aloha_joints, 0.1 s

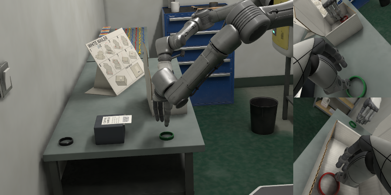R joints 58 46 -69 102 88 -47 -27, 612 -66 930, 0 4 -100, 9 99 4, 10, tips 16 38 134, 25 64 135, 6 64 135, -12 61 131. L joints 84 62 -127 78 -1 40 67, 644 285 944, 0 -4 -100, -16 99 -4, 28, tips 15 -29 134, 25 -73 135, 6 -73 135, -12 -73 131. Torso joints 816. Base. Camera 686 1708 1580, 2 -94 -35, -100 1 -6
[1.459, 1.076, -2.209, 1.362, -0.019, 0.692, 1.171, 0.27, 0.015, -0.029, 0.134, 0.025, -0.073, 0.135, 0.006, -0.073, 0.135, -0.012, -0.073, 0.131, 1.020, 0.810, -1.196, 1.774, 1.533, -0.822, -0.471, 0.10, 0.016, 0.038, 0.134, 0.025, 0.064, 0.135, 0.006, 0.064, 0.135, -0.012, 0.061, 0.131, 0.816, 0.000, 0.000, 0.000]

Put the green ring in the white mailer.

[1.459, 1.076, -2.209, 1.362, -0.019, 0.692, 1.171, 0.27, 0.015, -0.029, 0.134, 0.025, -0.073, 0.135, 0.006, -0.073, 0.135, -0.012, -0.073, 0.131, 1.069, 0.850, -1.158, 1.831, 1.572, -0.873, -0.423, 0.26, 0.015, 0.030, 0.134, 0.025, 0.072, 0.135, 0.006, 0.073, 0.135, -0.012, 0.072, 0.131, 0.816, 0.000, 0.000, 0.000]
